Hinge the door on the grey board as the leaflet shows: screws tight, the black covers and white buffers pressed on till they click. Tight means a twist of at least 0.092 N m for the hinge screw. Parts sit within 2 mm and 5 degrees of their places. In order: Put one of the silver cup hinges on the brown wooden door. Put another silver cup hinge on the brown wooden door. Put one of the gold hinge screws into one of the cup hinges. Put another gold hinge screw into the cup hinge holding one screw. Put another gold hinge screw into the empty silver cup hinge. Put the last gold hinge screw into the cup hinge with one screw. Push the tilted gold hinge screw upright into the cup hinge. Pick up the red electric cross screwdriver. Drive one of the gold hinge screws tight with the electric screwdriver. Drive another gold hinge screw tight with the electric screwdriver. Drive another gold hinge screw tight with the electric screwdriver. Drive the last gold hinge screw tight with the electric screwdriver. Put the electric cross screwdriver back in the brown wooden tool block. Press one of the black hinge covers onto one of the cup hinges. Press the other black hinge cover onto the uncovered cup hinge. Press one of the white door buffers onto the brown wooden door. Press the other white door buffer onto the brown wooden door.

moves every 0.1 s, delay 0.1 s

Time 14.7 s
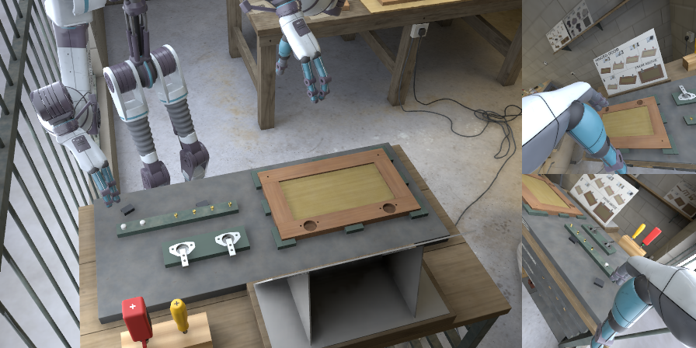C547 R391749471500600501562501422119t521486652i530630654m506630655e347770567 L524687502500600500439500579119t521513652i530370654m506370654e555683615

hold
R500496500e492498495
R501489500e481495488
R502480501e481493479
R503471501e478490469
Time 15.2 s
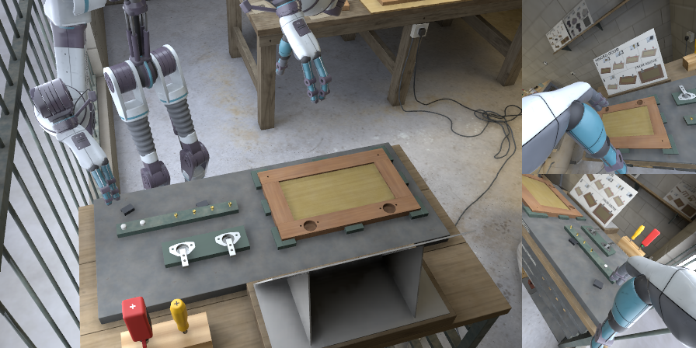C547 R392746471500600500562500422119t521486652i530630654m506630655e343768564 L525687502500600500439500579119t521513652i530370654m506370654e555683615

R499501500 L499501499
hold
hold
hold
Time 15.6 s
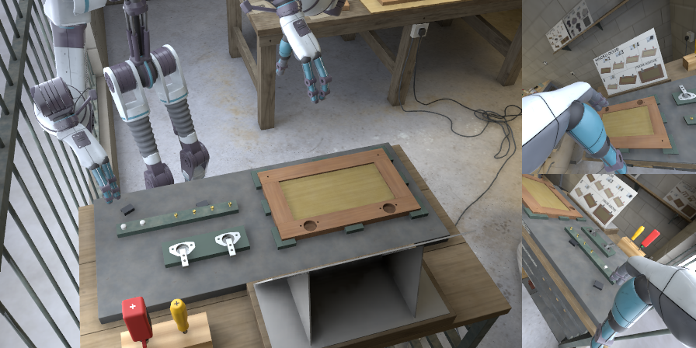C547 R392746471500600501562501422119t521486652i530630654m506630655e343768564 L524687502500600500439500579119t521513652i530370654m506370654e555683616

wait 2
B501502499
B502504498
B504507496
B505510495
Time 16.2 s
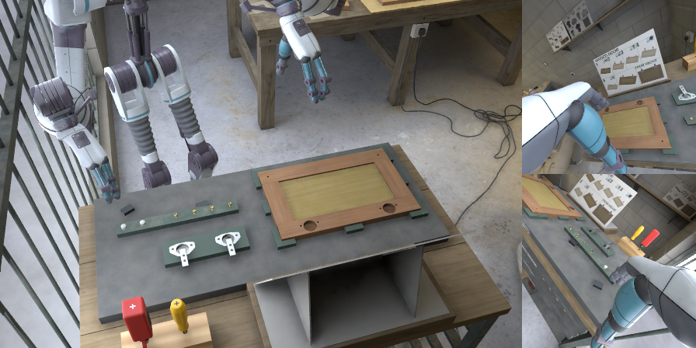C547 R392746471500600501562501421119t521486652i530630654m506630655e344768564 L525687501500600500439500579119t521513652i530370654m506370654e557683615

R502500500 B507513494
B508516493
L501500500 B509519492
B511521490
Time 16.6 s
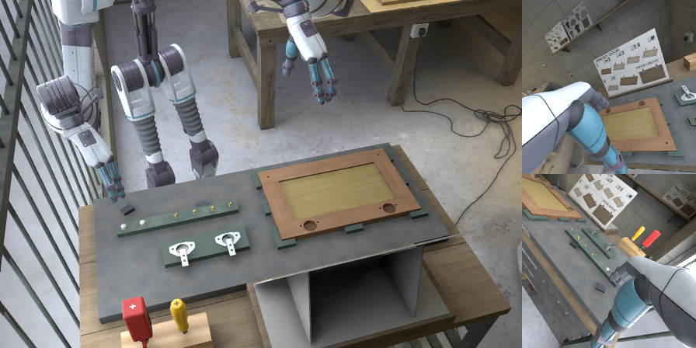C547 R398746473500600501560501420119t521486652i530630654m506630655e350768567 L531687500500600500441500581119t521513652i530370654m506370654e564683613

B512523489
B513525488
B514527487
B516529486
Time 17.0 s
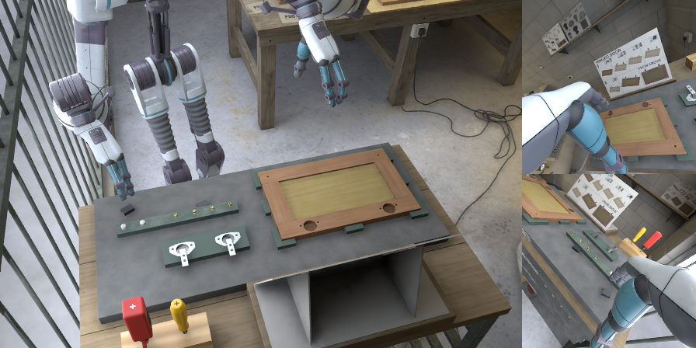C547 R403746475500600501557501418119t521486652i530630654m506630655e361769571 L537687497500600500444500583119t521513652i530370654m506370654e576683609

B517531485
B517532485
B518534484
B519535483
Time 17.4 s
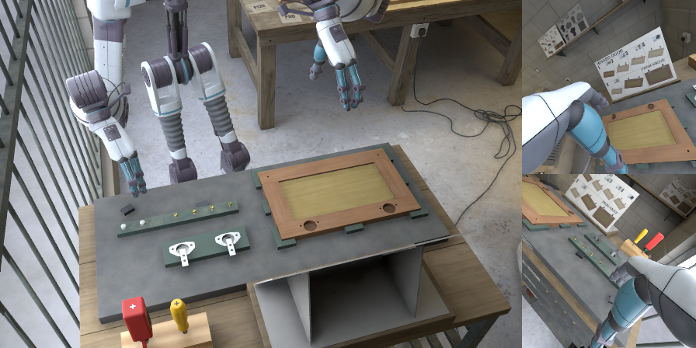C547 R414746478500600501553501415119t521486652i530630654m506630655e374769575 L549687493500600500448500586119t521513652i530370654m506370654e591683603

B520536482
B520537482
B520538482
B520539482
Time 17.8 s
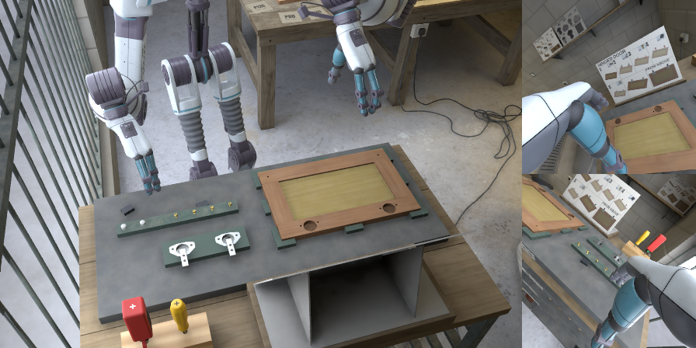C547 R423746480500600501548501412119t521486652i530630654m506630655e390769580 L559687489500600500452500588119t521513652i530370654m506370654e608683596

B521539481
B521539481
B521539481
B521539481
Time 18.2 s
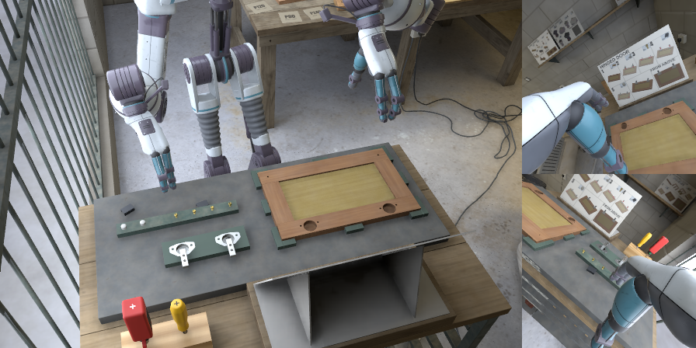C547 R436746483500600501543501410119t521486652i530630654m506630655e407769584 L571687482500600500458500591119t521513652i530370654m506370654e625683587

B521539482
B520538482
B519536482
B519535483
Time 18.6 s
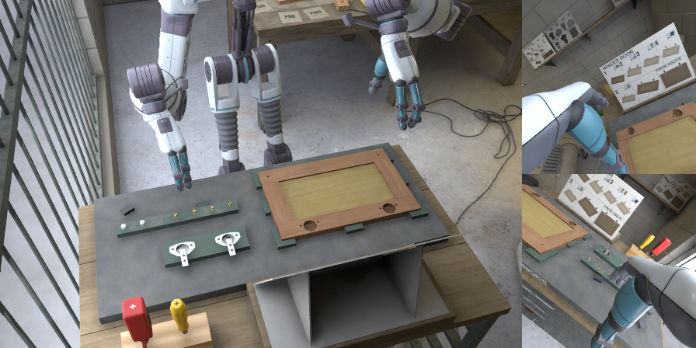C547 R445746484500600501538501408119t521486652i530630654m506630655e423769587 L581687477500600500463500593119t521513652i530370654m506370654e642683578

B518534484
B517533484
B517531485
B516530486
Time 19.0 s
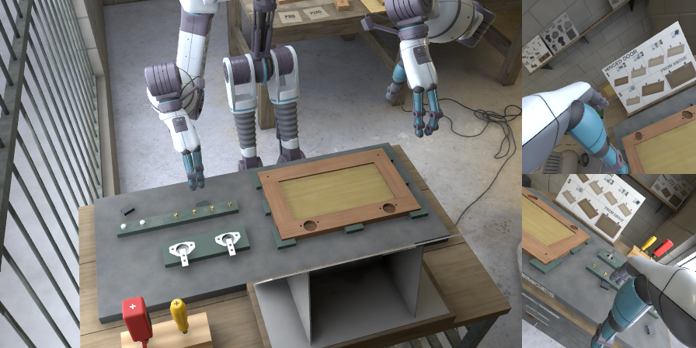C547 R455746485500600501534501406119t521486652i530630654m506630655e438769588 L590687471500600500467500594119t521513652i530370654m506370654e656683569

B515528487
B513525488
B512523489
B511521490
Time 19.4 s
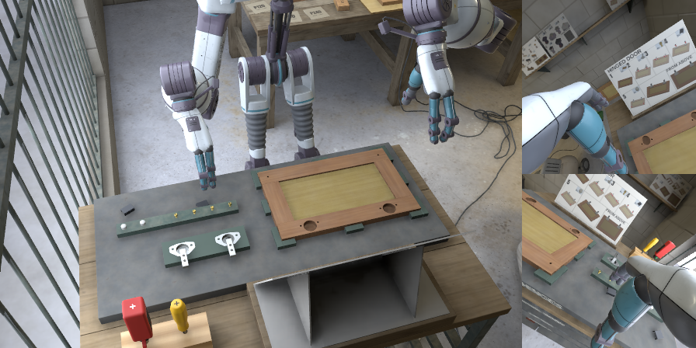C547 R462746485500600501530501405119t521486652i530630654m506630655e449769589 L597687466500600500471500596119t521513652i530370654m506370654e666683561

B510518491
B508516492
B507513494
B505511495
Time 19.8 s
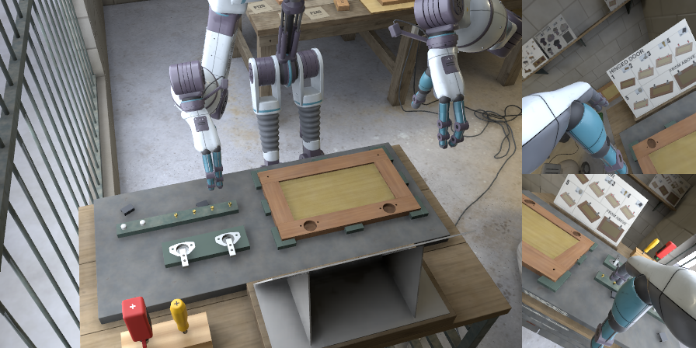C547 R467746485500600501528501404119t521486652i530630654m506630655e456769589 L601687463500600500473500596119t521513652i530370654m506370654e673683556

B504508496
B503505498
hold
hold
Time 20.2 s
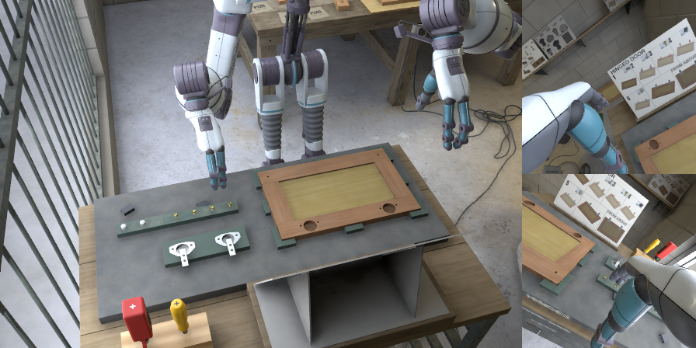C547 R469746485500600501527501404119t521486652i530630654m506630655e459768589 L603687462500600500474500597119t521513652i530370654m506370654e675683555

hold
hold
hold
hold
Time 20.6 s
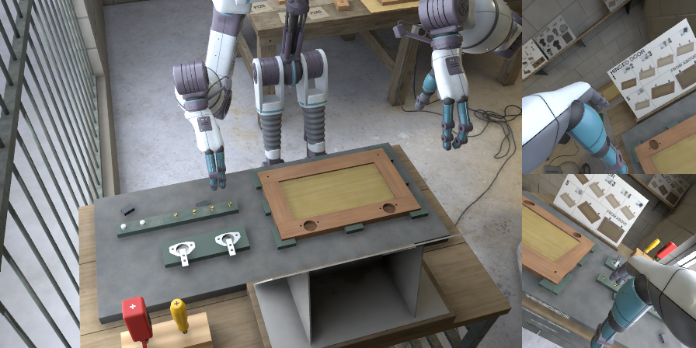C547 R468746485500600501527501404119t521486652i530630654m506630655e459768589 L602687462500600500474500597119t521513652i530370654m506370654e675683555

hold
hold
hold
R500494498e486496496
R500488494e473492490
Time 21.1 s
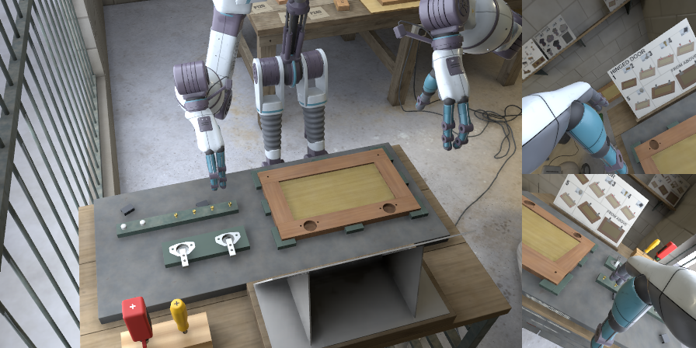C547 R468746485500600501527501404119t521486652i530630654m506630655e456768588 L602687462500600500474500597119t521513652i530370654m506370654e675683555

R499480491e470489481
R499475488e463485475
R500473487e455479474
R499475488e454477477
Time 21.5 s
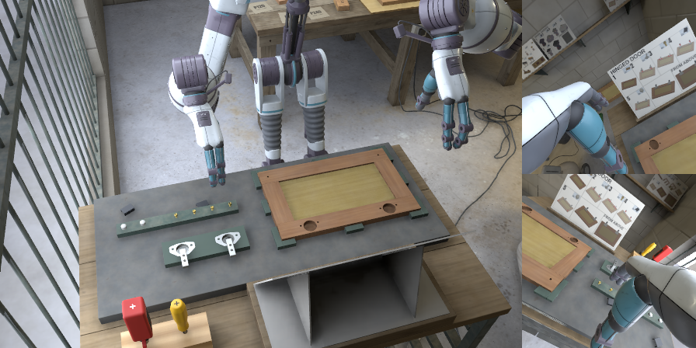C547 R468737480500600501527501404119t521486652i530630654m506630655e440761579 L602687462500600500474500597119t521513652i530370654m506370654e675683555

R499481491e465481484
R500487495e479487490
R500493498e491494496
R500498499
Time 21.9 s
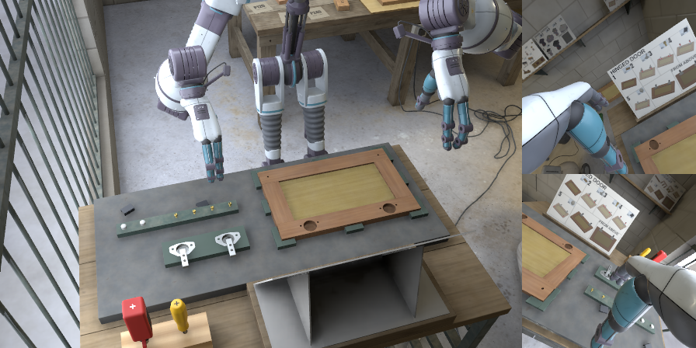C547 R468729477500600501527501404119t521486652i530630654m506630655e429755573 L602687462500600500474500597119t521513652i530370654m506370654e675683555

hold
hold
hold
hold
R502499499500499500500
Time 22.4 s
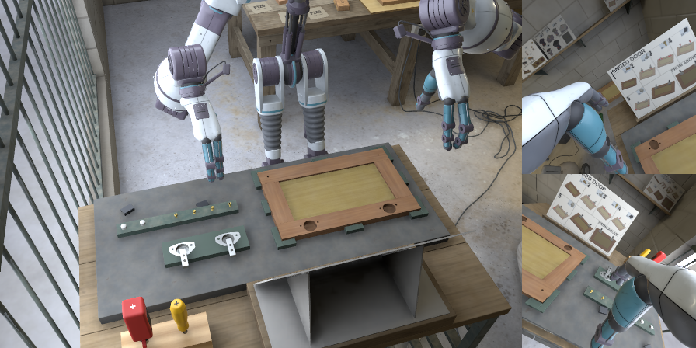C547 R468729477500600501527501404119t521486652i530630654m506630655e429755573 L602687462500600500474500597119t521513652i530370654m506370654e675683555

R505499497500498500500
R507498495500498499500
R509498493500497499500e499497492
R511497492500496499500e498496490
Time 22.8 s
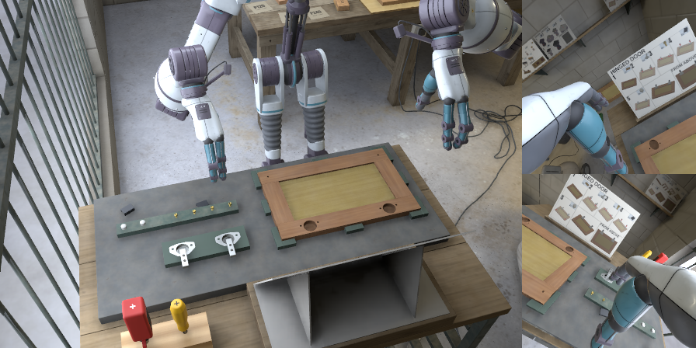C547 R470729475501600501529501404119t521486652i530630654m506630655e429754570 L602687462500600500474500597119t521513652i530370654m506370654e675683555

R513497491500496499500e499496487
R514497490500495499500e499496486
R517495489500494499500e500494484
R519494487500494498500e500493482
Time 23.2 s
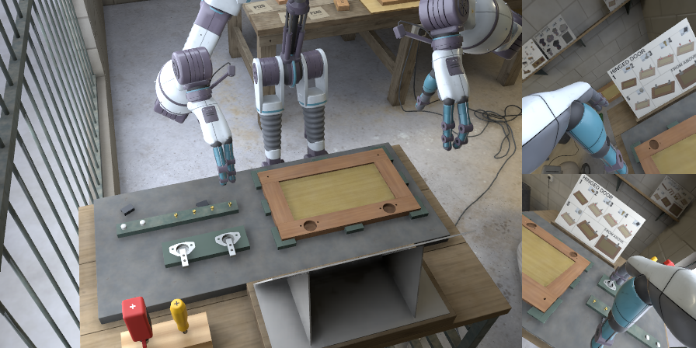C547 R476727471502600501536501407119t521486652i530630654m506630655e429752564 L602687462500600500474500597119t521513652i530370654m506370654e675683555

R520494487500494498500e500492481
R521495487501493498500e499492480
R523492486500492498500e499489478
R524493486500492499500e500488477
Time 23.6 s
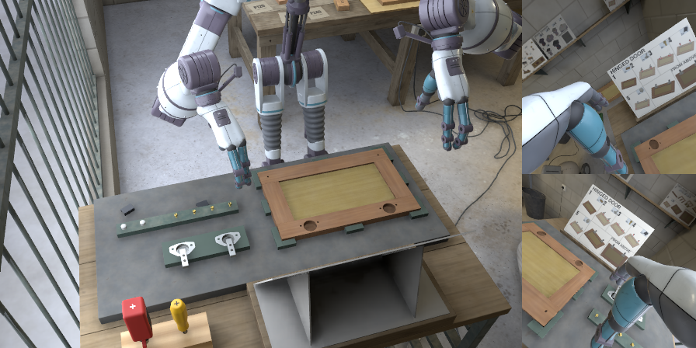C547 R485724465504600502546500411119t521486652i530630654m506630655e428747554 L602687462500600500474500597119t521513652i530370654m506370654e675683555

R524493486501492499500e500487476
R524492485501492499500e499485475
R525492486501492499500e498484475
R525492486501492499500e498483475
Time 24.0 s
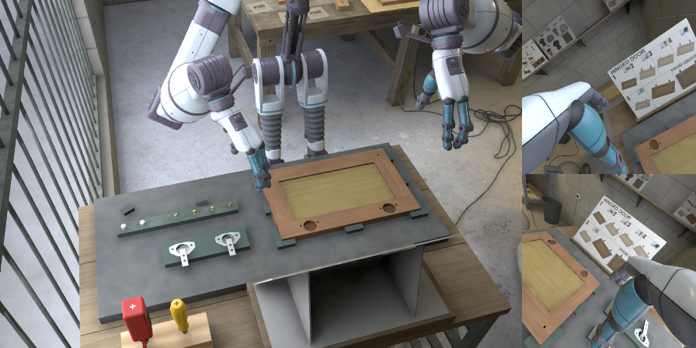C547 R498721458504600505558502418119t521486652i530630654m506630655e428740543 L602687462500600500474500597119t521513652i530370654m506370654e675683555

R523492486502492499500e498481475
R522491486502492499500e498478475
R521492487502493500500e497477476
R520492487502493500500e496476476
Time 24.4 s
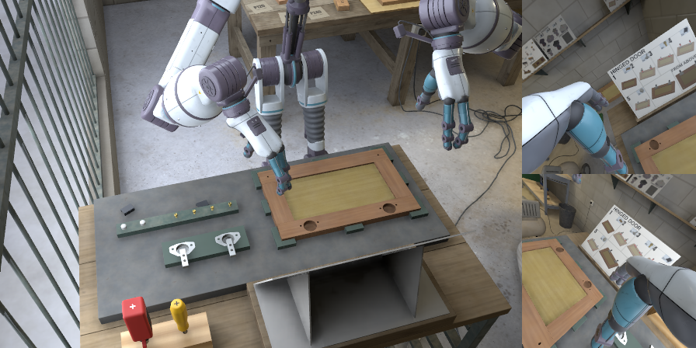C547 R506718453503600508566505425119t521486652i530630654m506630655e427730531 L602687462500600500474500597119t521513652i530370654m506370654e675683555

R518492487503493500500e495474477
R515492486503494500500e495472477
R513492486503495501500e494471479
R510494487503495501500e494470480
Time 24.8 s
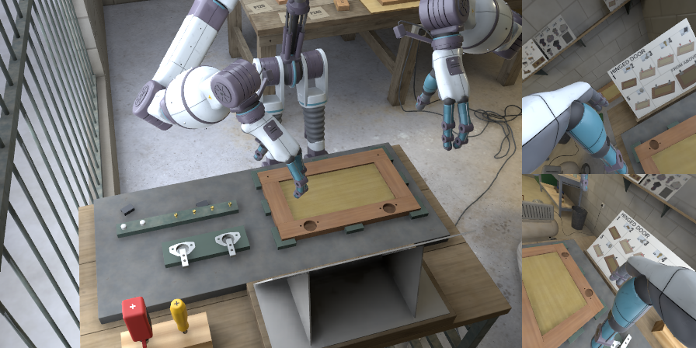C547 R514714447500599513573509432119t521486652i530630654m506630655e425718520 L602687462500600500474500597119t521513652i530370654m506370654e675683555

R508492487503495501500e493469482
R506493488503495501500e493468483
R504493490502494502500e492467485
R502494493501492502500e491467487
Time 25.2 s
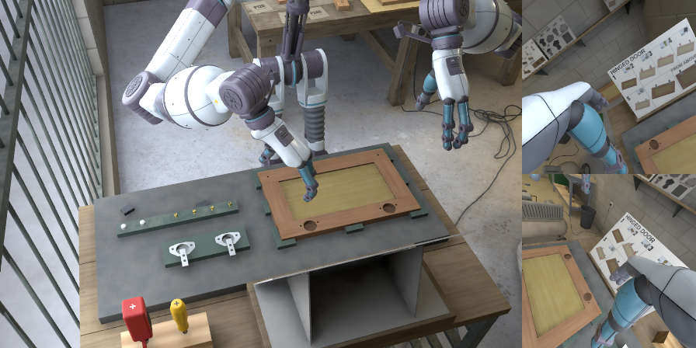C547 R517712442495598518578515439119t521486652i530630654m506630655e423704512 L602687462500600500474500597119t521513652i530370654m506370654e675683555

R501495495501490502500e490466489
R500497497500488503500e490466491
R498497500500486503500e489466493
R497499503500485502500e488467495
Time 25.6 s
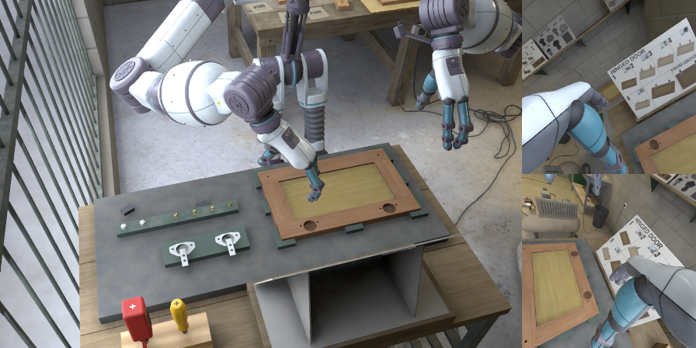C547 R517710440487598517586520453119t521486652i530630654m506630655e419689508 L602687462500600500474500597119t521513652i530370654m506370654e675683555

R494501503500485502500e488468497
R491501503499485501500e488469499
R489501502500485501500e487469501
R486503502501487500500e488471502
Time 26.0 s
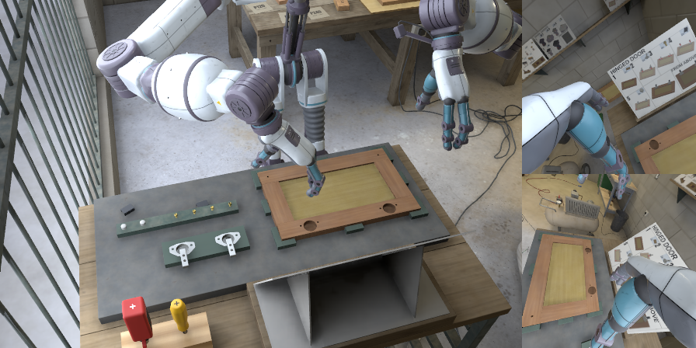C547 R513710441480597512594522473119t521486652i530630654m506630655e413675507 L602687462500600500474500597119t521513652i530370654m506370654e675683555

R484503501500488499500e487472504
R482502501500489499500e487473506
R481503501501491499500e488475506
R480502500501492498500e488477507
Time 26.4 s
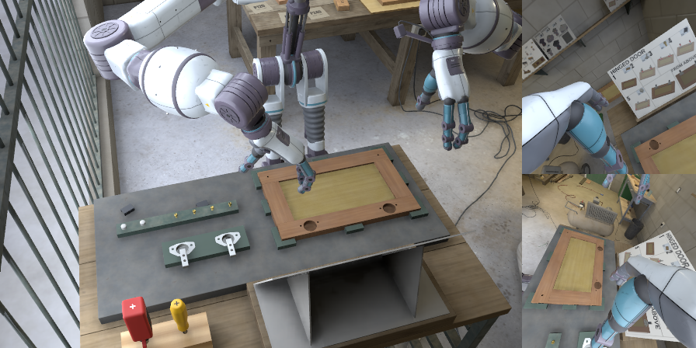C547 R506711442479597509597522491119t521486652i530630654m506630655e408663510 L602687462500600500474500597119t521513652i530370654m506370654e675683555

R478503499501493498500e487479509
R479502499500494497500e488480509
R478502499500495497500e488481510
R478502499500495497500e489483510
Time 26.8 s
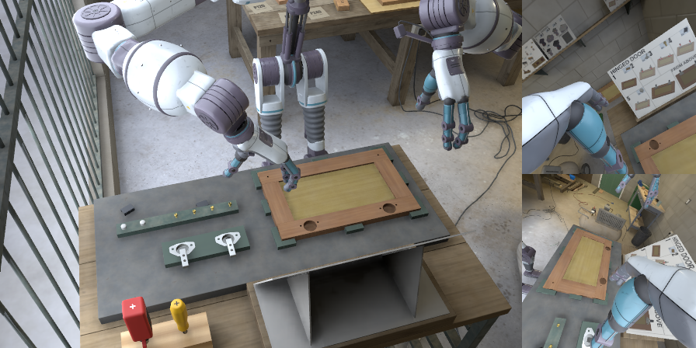C547 R497712442482598507598518501119t521486652i530630654m506630655e402654514 L602687462500600500474500597119t521513652i530370654m506370654e675683555

R478502499500496496500e489485511
R479502499500497496500e489486511
R479502499499497497500e490488510
R481502499499498497500e491490510
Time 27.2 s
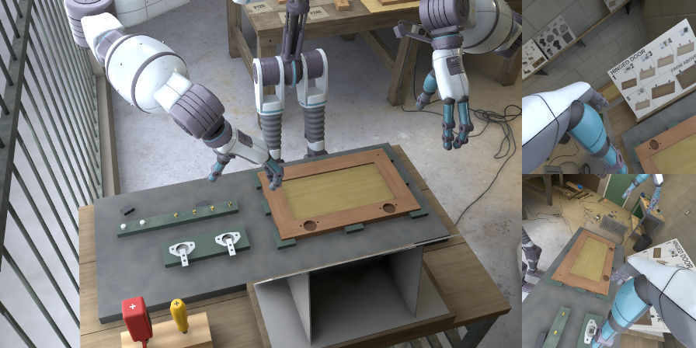C547 R487713441487599506599513507119t521486652i530630654m506630655e398648518 L602687462500600500474500597119t521513652i530370654m506370654e675683555

R481501498499499496500e491490510
R482502499499499496500e492491509
R483504500499499497500e492494509
R485500499499499497500e493493509
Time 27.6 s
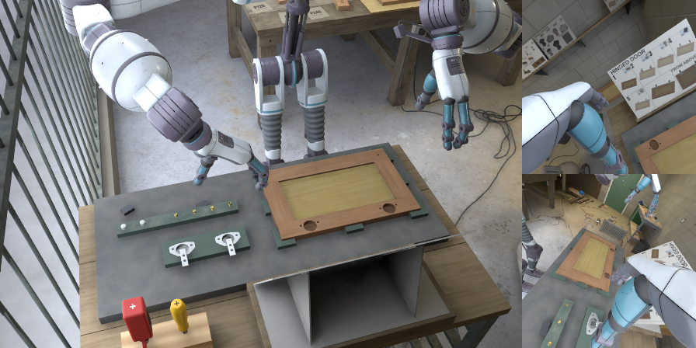C547 R480715441492600504599507509119t521486652i530630654m506630655e394645523 L602687462500600501474499597119t521513652i530370654m506370654e675683555

R487501499499500497500e494494508
R488503499499500497500e494495508
R489502499499500498500e495497506
R490501499499500498500e496498505
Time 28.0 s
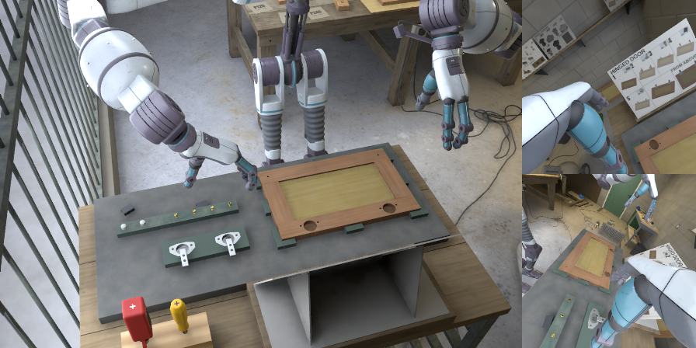C547 R474715440497600502600503509119t521486652i530630654m506630655e391643526 L602687462500600500474500597119t521513652i530370654m506370654e675683555

R492501499499500498500e496498505
R494500500e497497504
R495501500500500499500e498499503
R497500500e499499502
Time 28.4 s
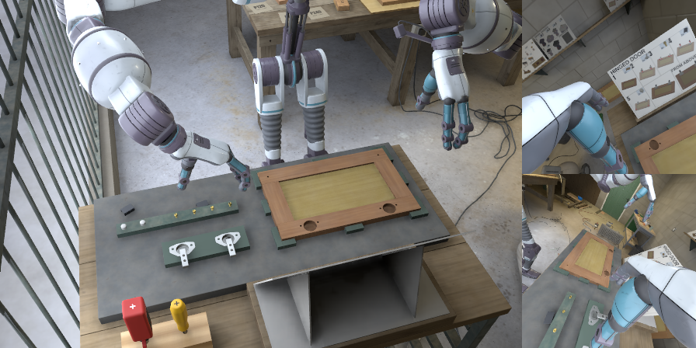C547 R471715440499600500600501509119t521486652i530630654m506630655e390642528 L602687462500600500474500597119t521513652i530370654m506370654e675683555

hold
R500502501500500500500
hold
hold
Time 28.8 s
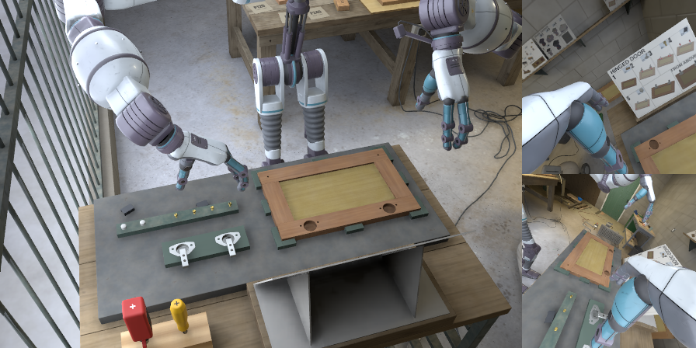C547 R470716440500600500600500509119t521486652i530630654m506630655e390642528 L602687462500600500474500597119t521513652i530370654m506370654e675683555

hold
R500501499t500502501i500498501m500497500 L507502502
Rt500506501i500494501m500494500 L517505505
R502502498t500509501i500491501m500491500 L528508508500501500500
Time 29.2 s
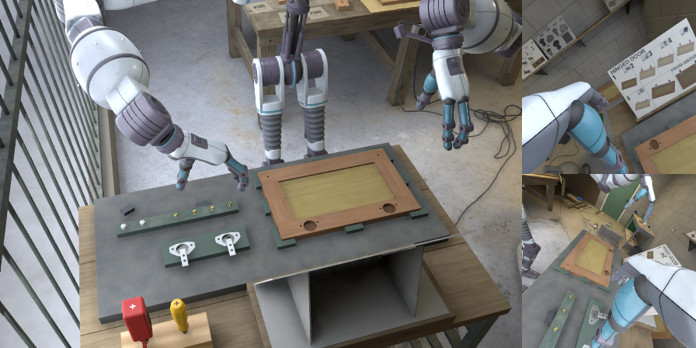C547 R470716440500600500600500509119t521488652i530628654m506629654e390642528 L604688462500600500474500597119t521513652i530370654m506370654e677683558

R504503497500499500500t500510501i500490500m500489500 L537511510499503501500
R505505496t500511500i500490500m500489500 L545517511498506503500
R505506495t500511500i500490500m500489500 L548521510497509504500
R505507494500499500500t500511500i500490500m500489500 L545524509496513505500
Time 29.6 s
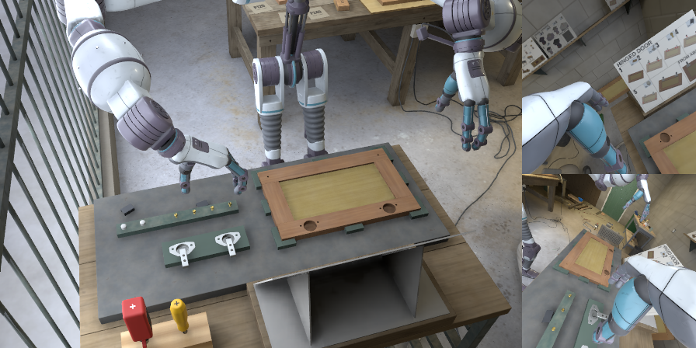C547 R472718438500600500600500510094t522501653i530615655m506616654e392642525 L621694466498600498480501598119t521514652i530370654m506370654e688687576

R505508493500498500500t500511500i500489500m500489500 L539524507496516506500e523504555
R505510493t500511500i500489500m500489500 L533523505496516507500
R505511492499499500500t500510500i500489500m500489500 L528521502495516507500
R506512492500498500500t500510500i500489500m500488500 L524522501495516507500
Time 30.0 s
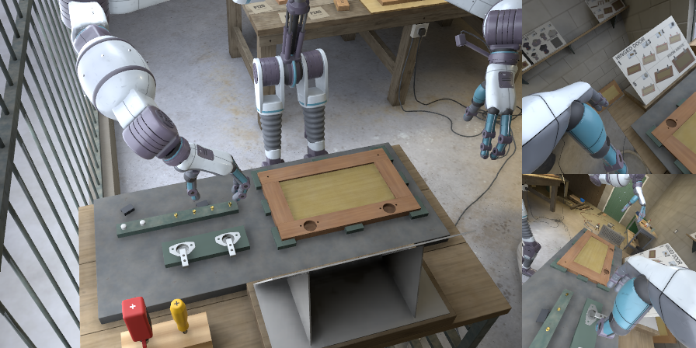C547 R474721435500600500599500512068t522514653i530602655m506602654e395643522 L637704469489599494503506600119t521514652i530370654m506370654e695688596

R507512492t500509500i500489500m500488500 L522521501495516507500
R507512491500498500500t500509500i500489500m500489500 L520520500495516507500
R506514492t500509500i500489500m500489500e510501489 L519520500495516507500
R506514492499498500500t500509500i500494500m500495500 L517520499495516507500
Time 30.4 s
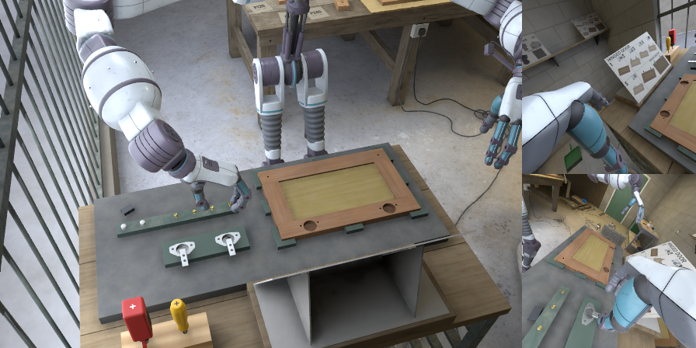C547 R477727432500600501599500515043t522524653i530588655m506588655e400644517 L646712469477597491527515595119t521514652i530370654m506370654e697691605

R506513492499498500500t500501500i500498500m500499500 L517520499495516506500
R505514493500498500500t500507498i500493498m500497499 L517518498495516506500
R505515494500498501500t500501500i500498500m500498500 L516519499496516506500
R504515494500498501500t500504500 L514518499496515506500
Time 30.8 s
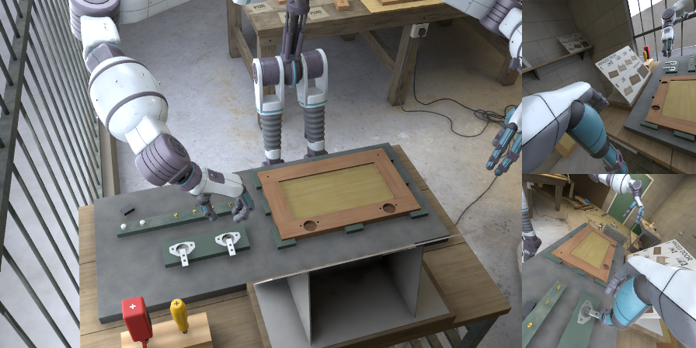C547 R479734428500600500598500518028t522532652i530580654m506582654e404647512 L653722469465593491549527583119t521514652i530370654m506370654e694698604

R504514494500498500500t500506499i500497499m500498499 L512514499497512505500
R503514496500498500500t499500500i500501500m499500500 L509510499498509503500
R502513496500498500500t499500500m500501500e508503494 L505507500499506502500
R503512497500498500500t500498501m500501501 L501503500
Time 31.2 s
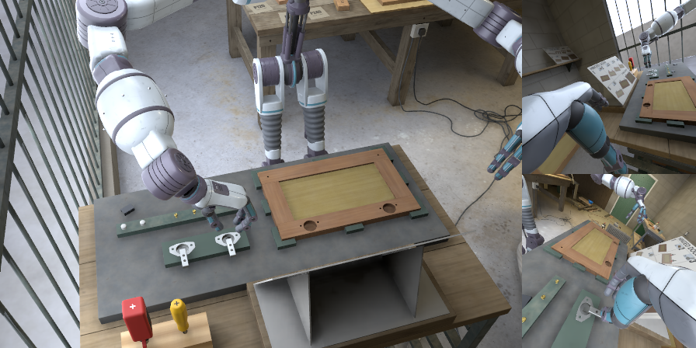C547 R481739426500600500598500521025t521535652i530580654m506582654e408649509 L657726468458591492559533574119t521514652i530370654m506370654e691703600

R503512498499498500500
R501513499
R501511498500499500500
R501509498500498500500
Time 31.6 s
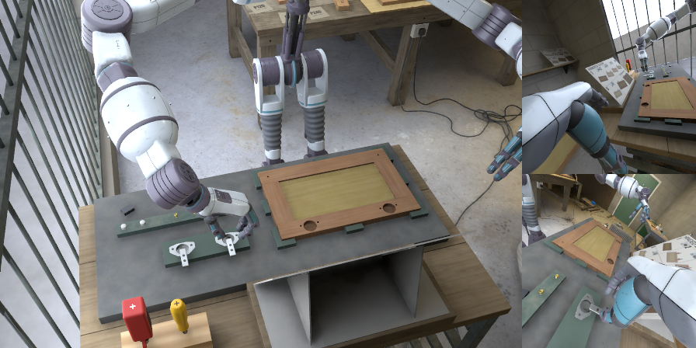C547 R481745425500600500597500523028t521534653i530582654m506582655e410652507 L657726469458590493559533573119t521514652i530370654m506370654e691703599

R501508499
R500508500500499500500
R500507500
R500505500500499500500
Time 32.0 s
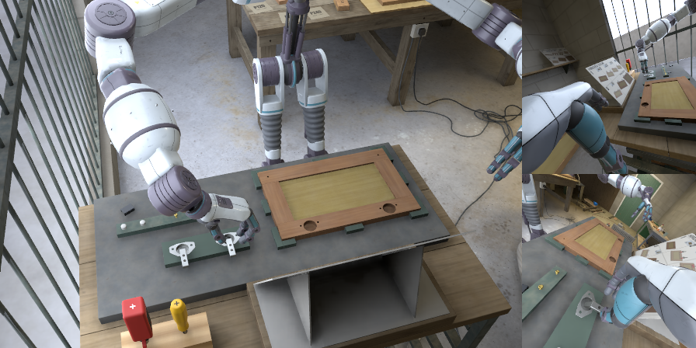C547 R482748425500600500597500525028t521534653i530582654m506582655e411654506 L657726469458590493559533574119t521514652i530370654m506370654e691703599

R500504500
R500503500
R500502500
hold
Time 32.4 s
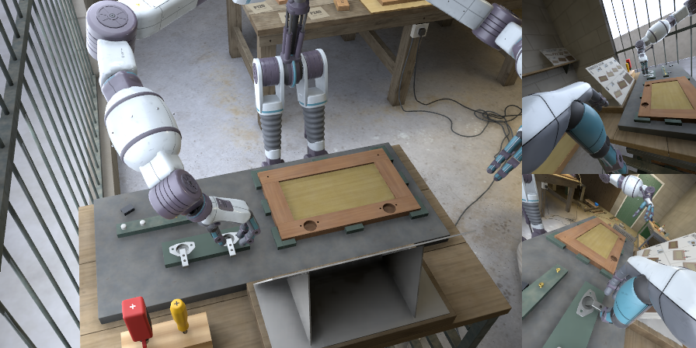C547 R482750425500600500597500526028t521534653i530582654m506582655e412654506 L657726469458590493559533574119t521514652i530370654m506370654e691703599

hold
R498506499e502500498
R496512499e503502498
R496514499
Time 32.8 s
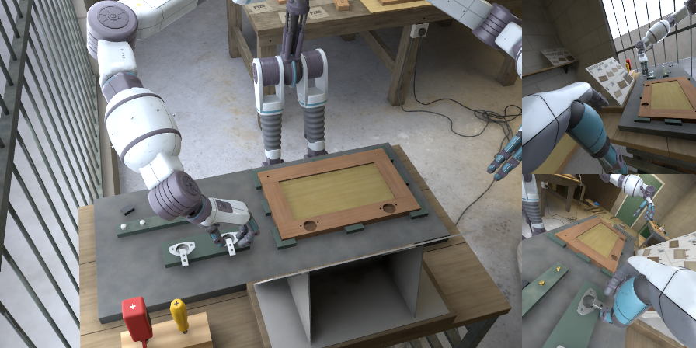C547 R481753425500600500597500526028t521534653i530582654m506582655e412655505 L657727469458590493559533574119t521514652i530370654m506370654e691703599

R497512499
R498512500
R499508499
R500505499
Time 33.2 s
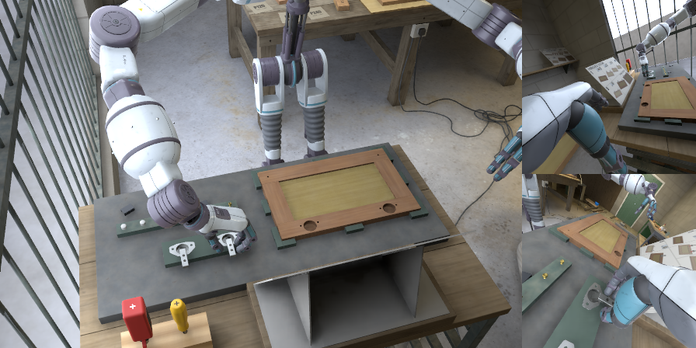C547 R480757424500600500597500526028t521534653i530582654m506582655e413657505 L657726469458590493559533574119t521514652i530370654m506370654e691703599

R500505500 L501500500
hold
hold
hold
